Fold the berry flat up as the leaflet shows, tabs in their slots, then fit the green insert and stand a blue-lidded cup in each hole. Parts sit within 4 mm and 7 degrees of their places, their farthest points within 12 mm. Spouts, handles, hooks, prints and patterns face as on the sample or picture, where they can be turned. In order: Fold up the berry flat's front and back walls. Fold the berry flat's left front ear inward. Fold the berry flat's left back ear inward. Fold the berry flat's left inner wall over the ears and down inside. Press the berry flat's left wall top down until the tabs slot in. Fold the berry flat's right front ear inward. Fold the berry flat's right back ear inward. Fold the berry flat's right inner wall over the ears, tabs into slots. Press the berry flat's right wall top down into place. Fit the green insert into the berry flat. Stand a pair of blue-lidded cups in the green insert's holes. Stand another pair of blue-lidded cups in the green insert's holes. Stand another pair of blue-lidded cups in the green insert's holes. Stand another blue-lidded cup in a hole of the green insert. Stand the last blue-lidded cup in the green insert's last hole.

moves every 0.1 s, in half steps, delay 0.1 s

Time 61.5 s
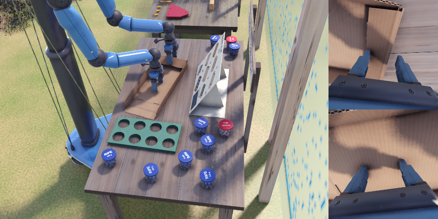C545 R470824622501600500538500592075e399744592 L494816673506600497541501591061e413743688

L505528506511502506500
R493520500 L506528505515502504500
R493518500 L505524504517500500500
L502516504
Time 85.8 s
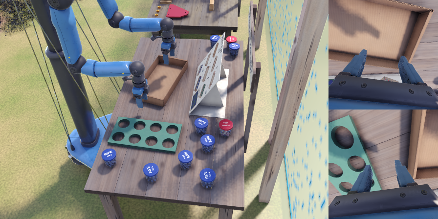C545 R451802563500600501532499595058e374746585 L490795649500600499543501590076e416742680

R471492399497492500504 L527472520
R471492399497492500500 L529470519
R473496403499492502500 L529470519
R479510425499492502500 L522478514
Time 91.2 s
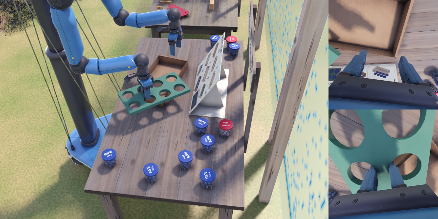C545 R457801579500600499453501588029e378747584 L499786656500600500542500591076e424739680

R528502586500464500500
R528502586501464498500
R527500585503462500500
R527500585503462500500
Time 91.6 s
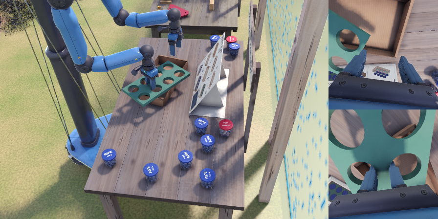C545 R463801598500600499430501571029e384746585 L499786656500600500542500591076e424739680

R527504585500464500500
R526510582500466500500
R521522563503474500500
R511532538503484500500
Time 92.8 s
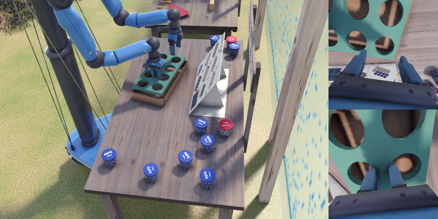C545 R470807621500600500409500542029e396745591 L499786656500600499542500591076e424739680

R506550499
R503556500
R500554500
R500544500
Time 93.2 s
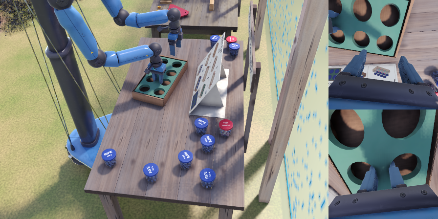C545 R471818621500600499409500541029e399744592 L499786655500600500542500591076e424739680

R500524500
hold
hold
hold
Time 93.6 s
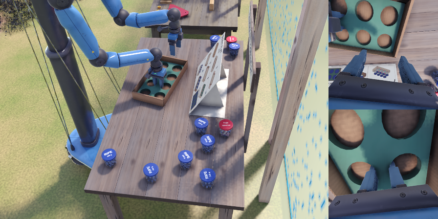C545 R472824621500600500409500541029e400744592 L499786656500600499542500591076e424739680

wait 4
R498498503
R496500505500500500527
hold
hold
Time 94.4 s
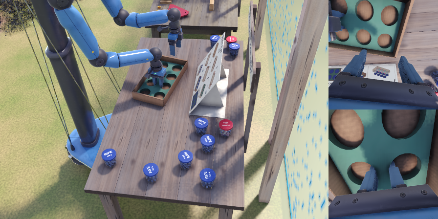C545 R471824622500600499409500541029e400744592 L499786655500600500542500591076e424739680

hold
hold
hold
hold
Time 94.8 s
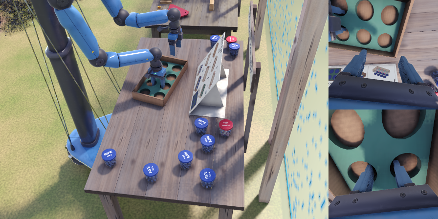C545 R471824622500600500409500541056e400744593 L499786656500600499542500591076e424739680

hold
R498496499
R498472499
R502444501 L502498501
R505420506503502500500 L508492506500500497500
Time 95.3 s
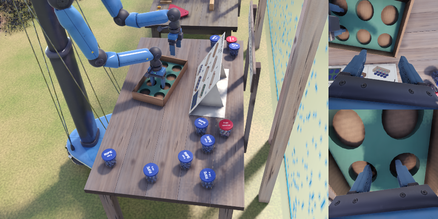C545 R471821622500600500409500541056e399744592 L499786656500600499542500591076e424739680

R510406513504504498504 L519486514499498494500
R522402521505508496500 L535474523497494490500
R533406532506512495509 L549464534497492488503
R542410541510514493500 L563456542495490484500
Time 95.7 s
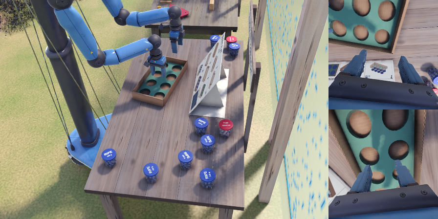C545 R474802624502600503410501544056e399744592 L504783659504600499541500591076e426739681

R548414546512514491513 L571448548493488482505
R550420547512516491500 L575444550494488481500
R547426545512516491503 L575446550494488481500
R539438539512514491500 L561454542496490485500
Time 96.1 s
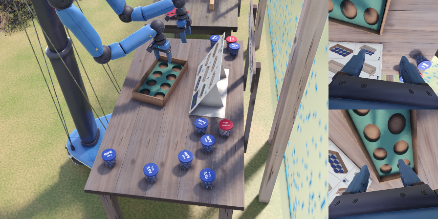C545 R484782634509599510416502554069e407741596 L519772669518598495533499594081e432736684

R530454530509510494500 L545464531497492488500
R516474515 L525480516499496492500
R505492504501502498500
hold
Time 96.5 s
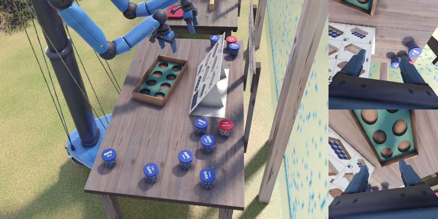C545 R490772641514598515421502561072e413739600 L529764677527596494527498596081e438733687

R498500499
hold
hold
B501497496
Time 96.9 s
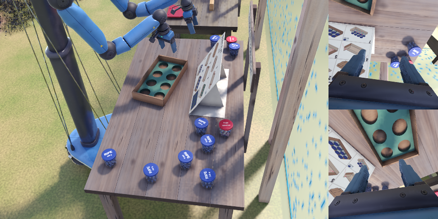C545 R490772641515598515421502561072e412739600 L529764676527596495527498596081e438733687

B502490485
B504480469
B506469454
B507461443
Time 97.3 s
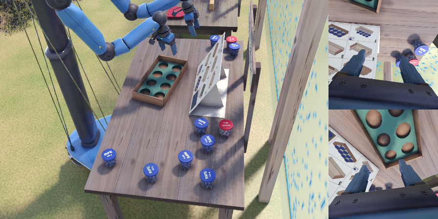C545 R490772632516598514424503565072e411739593 L531764666527596492532499595081e440733679

B507456436
B506454433
B506455433
B506459437
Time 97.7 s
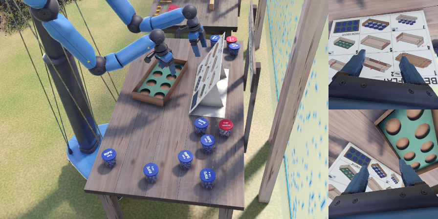C545 R487773587518598512438502578072e401739566 L534765612525596488549498587081e447733645

B505465446
B504473458
B503483473
B502493487
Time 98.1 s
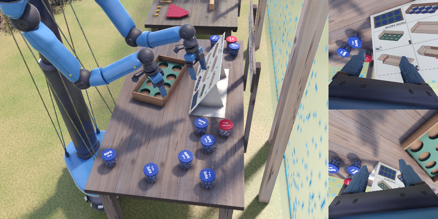C545 R476772551520598509452502588072e389739545 L526764568523596485563497578081e447733615

B502497493
B504495491
B505494490
hold
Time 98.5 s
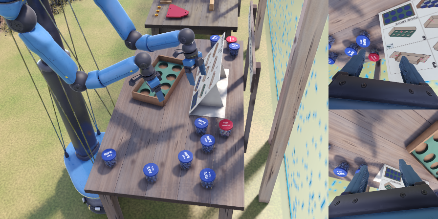C545 R474772545520598507455503589072e386739541 L525764561522596483566498575081e447733608

B501499498
B501498497
B501497496
B502497495
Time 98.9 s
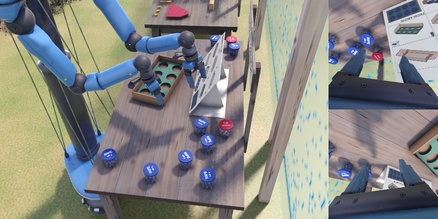C545 R474772541520598508456502590072e386739539 L524764555522596483567498574081e447733606

B502497494
B503496492
B504495491
B505495489
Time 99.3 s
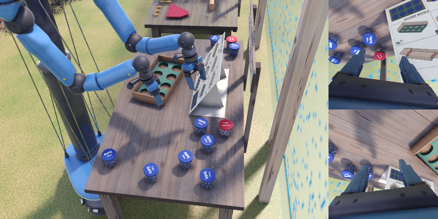C545 R473772538520598507458503591072e385739537 L524764552522596482568498573081e447733602

B505494488
B504494488
B505493487
B505493486
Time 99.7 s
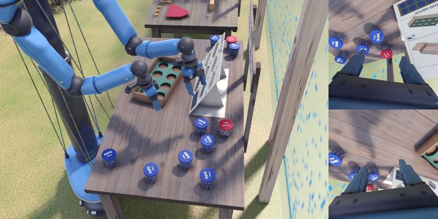C545 R471772530520598506461502592072e383739532 L522764542521596482571498571081e448733596

B506492485
B506492485
B506492484
B506492484
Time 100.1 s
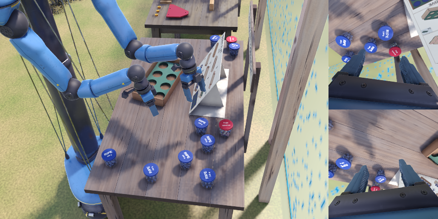C545 R468772521521598505465502594072e380739527 L520764531520596481574498567081e448733588

B506491484
B506491484
B506492484
B506492484
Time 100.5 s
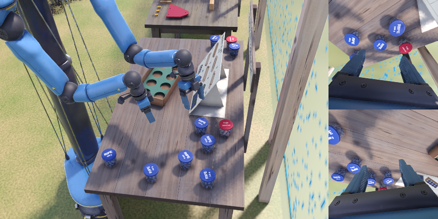C545 R465772511521598504470502595072e377739522 L517764518519596480577498564081e448733579

B506492484
B506492485
B506492486
B506493486
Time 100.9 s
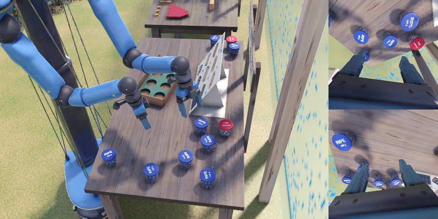C545 R461772502521598503475502597072e374739517 L513764506518596479580498560081e447733570

B505493486
B505494488
B504494489
B504495490
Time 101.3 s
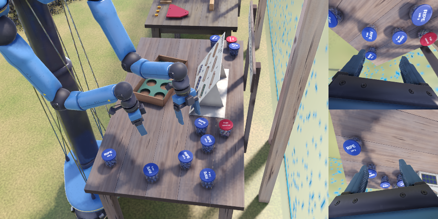C545 R457772494521598502479502598072e371739512 L510764496517596478583498556081e446733563

B504495491
B503496492
B502496493
B502497495
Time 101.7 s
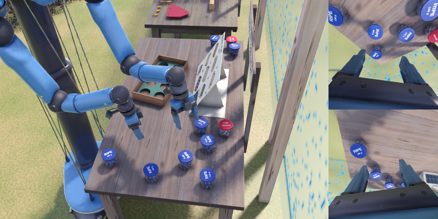C545 R454772488521598502482502598072e369739509 L507764489517596478584498554081e446733558

B502498496
hold
hold
hold
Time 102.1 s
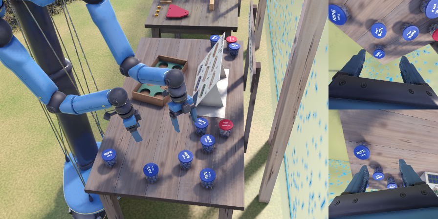C545 R453772486521598501483502599072e368739508 L505764486516596478585498553081e445733555

hold
hold
hold
hold
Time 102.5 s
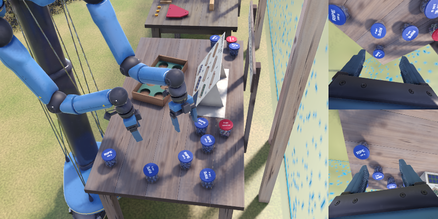C545 R453772486521598501483502599072e368739508 L506764486516596478585498553081e445733555

hold
hold
hold
hold
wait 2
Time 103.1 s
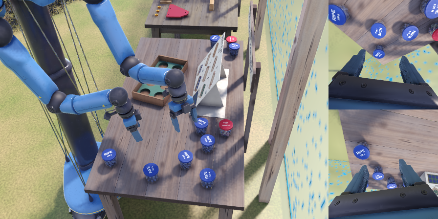C545 R453772486521598501483502599072e368739508 L506764486516596478585498553081e445733555

hold
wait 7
R505516486501506498503 L499520494498500499500
R513532472500512497506 L498542489494498498503
R519548457501516496500 L496562485492496497500
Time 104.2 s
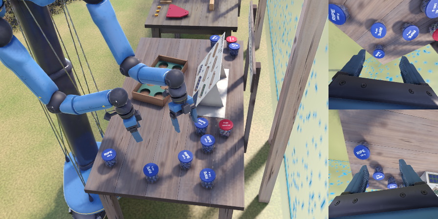C545 R454774485522598501485502599072e368739508 L506766486517596477585498553081e445733556

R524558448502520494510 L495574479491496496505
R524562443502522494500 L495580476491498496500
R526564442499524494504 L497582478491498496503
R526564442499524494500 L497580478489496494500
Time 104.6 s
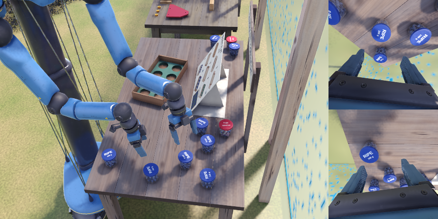C545 R459786474525597499499501600082e370737504 L505782481520594472584499555087e441736558

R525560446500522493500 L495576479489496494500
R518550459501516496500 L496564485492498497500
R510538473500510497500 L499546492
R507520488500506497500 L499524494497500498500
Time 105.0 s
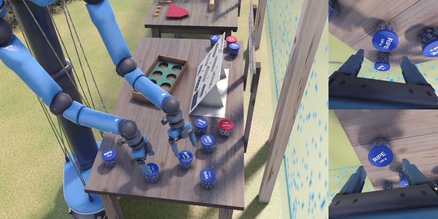C545 R464799463528596496515500599086e375733499 L504798477524591466582500557088e440736558

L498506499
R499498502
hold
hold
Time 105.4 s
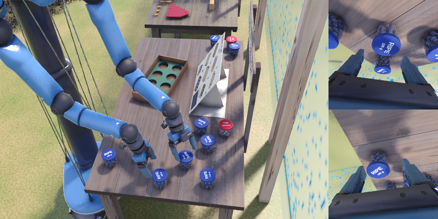C545 R465802462529596495518500598086e376733498 L504802476525590465582500557088e440736558

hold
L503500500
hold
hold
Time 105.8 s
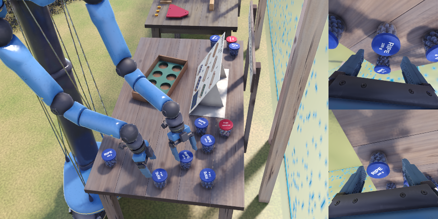C545 R465802462529596495517500598086e376733498 L505802476525590465582500557088e440736558

hold
R512500491498508496500 L499500502
R523500482496516492500 L499500504
R532500477497524488500 L499502504500498503500
R537504473496528485500 L499506504
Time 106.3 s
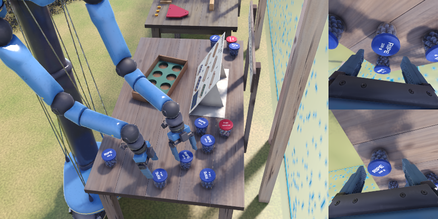C545 R467802460531595492523501597086e378732498 L504802477525590465582500557088e440736558

R535518473495526486500 L499520504500500500500
R525536479497520490500 L499536504
R514544488496510495500 L500544503
R505544496 L500544500
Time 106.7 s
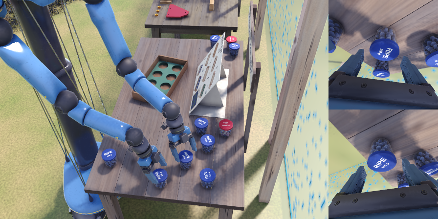C545 R475807454538591483541500591086e384727496 L504806478524591465582500557088e440736558

R500528500 L500526500
L499506502
hold
R497498500500500500474 L499498502500500500473
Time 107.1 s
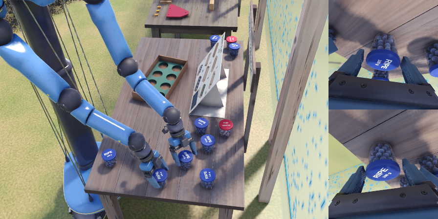C545 R476813454538591482542501591086e388724494 L504812477524591465582500557088e441735557

hold
L500500500
hold
hold
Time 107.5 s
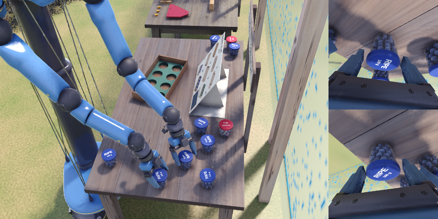C545 R475813454538591482542501591086e388724494 L504812478524591465582500557088e441735557

hold
hold
hold
R500494500 L500494500
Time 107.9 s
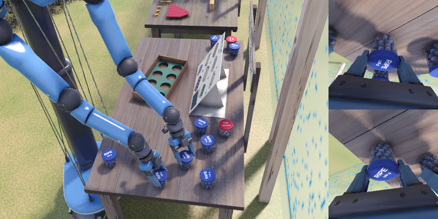C545 R475813454538591482542501591065e388724494 L504812478524591465582500557066e441735557

R500470500 L500470500
R499444504 L498444503
R490422517500502500500 L492422514500498500500
R479412532 L486412529
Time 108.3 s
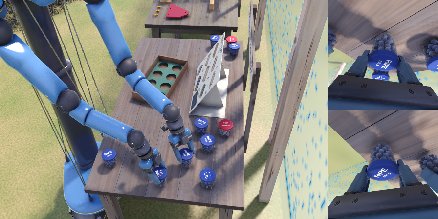C545 R476807454538591482542501591064e384727496 L504806478524591465582500557065e440736558

R467418551500504500500 L477418545500498500500
R458432566500506500500 L470430560500496500500
R452444574500506500500 L467442568500494500500
R450448580500506500500 L464448573500494500500
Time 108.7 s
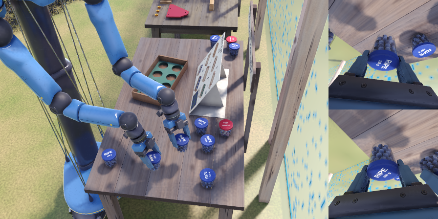C545 R468789464538591480545501589064e372737504 L499789487525591466580500559065e433741568

R449452582500506500500 L464452573500496500500
R448452581500506500500 L464452573500496500500
R450452580502506501500 L461452573500494500500
R450452580502506501500 L461452573500494500500
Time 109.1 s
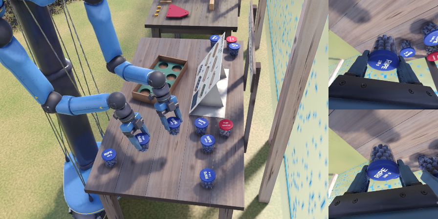C545 R457778481537590478549501587064e359742512 L491778503526591467578500562065e423745579

R450454580500506500500 L464452573502496501500
R450454580500506500500 L465454571502496501500
R457462568 L470460560500496500500
R469470552502504501500 L477470548500496500500
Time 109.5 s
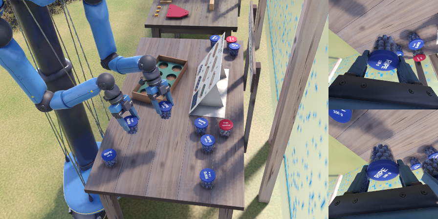C545 R445767499536590477553500585064e350745518 L483767519527591468576500565065e415747589

R483484530 L485484526
R496496509
hold
hold
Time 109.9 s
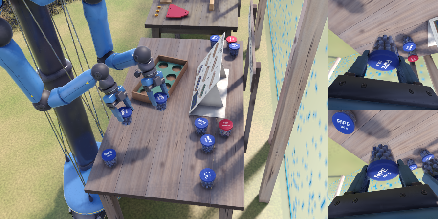C545 R440763506535591477555500584064e348745519 L479763525528591468574500567065e411747593

L500498500
R499498502
R498498503
R498498503 L498498503
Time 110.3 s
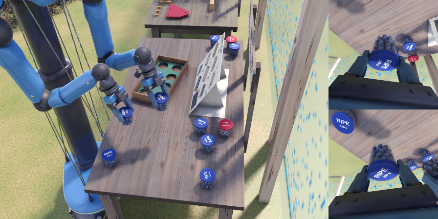C545 R441763505535591477555500584064e348745519 L479763525528591468574500567065e411747592

L499498502
hold
hold
hold
